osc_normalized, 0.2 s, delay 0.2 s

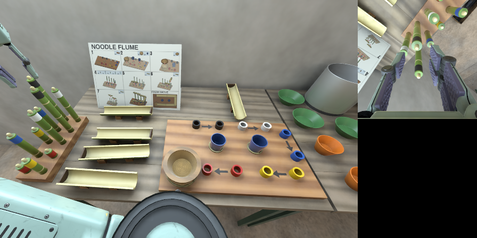R 666 389 293, 11 6 -99, -50 87 0, 42. Base. Head -8 48. Camera 234 -11 519, 66 -9 -74, -14 -99 0

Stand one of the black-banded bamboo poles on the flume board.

[-0.006, -0.004, -0.107, 0.000, 0.000, 0.000, 0.29, 0.000, 0.000, 0.000, 0.000, 0.000]
